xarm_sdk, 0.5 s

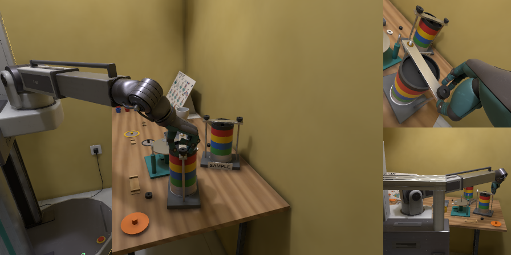R 482 -669 1015, 0 1 -100, 100 0 0, 31, tips 15 25 122, 25 72 123, 6 70 122, -8 29 71, -16 30 61. Base. Camera 204 -1240 1376, 43 80 -40, 88 -47 0
arm.set_servo_cartesian([482.3, -668.5, 1014.5, -179.8, -0.4, 90.3])
arm.set_gripper_position(285)
arm.move_thumb(15.0, 25.0, 121.7)
arm.move_index(24.6, 72.3, 123.0)
arm.move_middle(6.2, 70.1, 122.0)
arm.move_ring(-8.0, 29.0, 71.4)
arm.move_little(-16.5, 30.3, 60.8)
base.move(0.0, 0.0, 0.0)

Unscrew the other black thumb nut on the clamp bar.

arm.set_servo_cartesian([480.8, -665.3, 1015.7, -179.5, 0.0, 29.1])
arm.set_gripper_position(288)
arm.move_thumb(15.3, 24.7, 121.6)
arm.move_index(24.1, 72.0, 123.1)
arm.move_middle(6.2, 70.9, 123.0)
arm.move_ring(-8.7, 31.2, 77.5)
arm.move_little(-17.4, 32.3, 69.3)
base.move(0.1, 0.0, 0.0)
